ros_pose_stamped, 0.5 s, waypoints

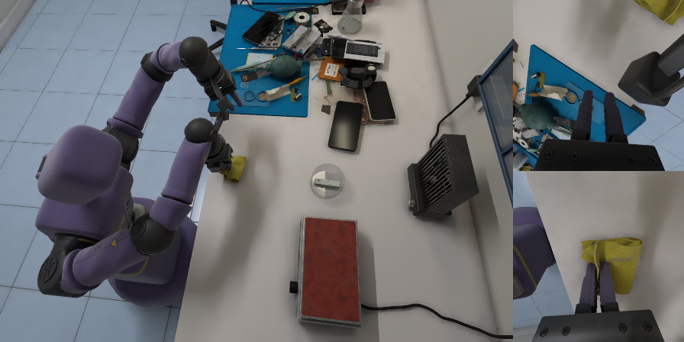R 405 148 16, 13 9 -99, 99 3 13, 4. L 419 291 94, 37 0 -93, -88 -31 -36, 14. Camera 571 -198 700, -11 44 -89, 99 11 -6
right_pose: {position: {x: 0.4055, y: 0.1479, z: 0.0156}, orientation: {x: 0.692, y: 0.718, z: 0.077, w: 0.013}}
right_gripper: {position: 0.0037}
left_pose: {position: {x: 0.4192, y: 0.2907, z: 0.0942}, orientation: {x: -0.795, y: 0.576, z: -0.154, w: 0.112}}
left_gripper: {position: 0.0139}

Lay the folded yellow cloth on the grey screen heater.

right_pose: {position: {x: 0.4089, y: 0.1448, z: 0.0572}, orientation: {x: 0.686, y: 0.721, z: 0.099, w: 0.000}}
right_gripper: {position: 0.0012}
left_pose: {position: {x: 0.4193, y: 0.2906, z: 0.0942}, orientation: {x: -0.795, y: 0.576, z: -0.154, w: 0.112}}
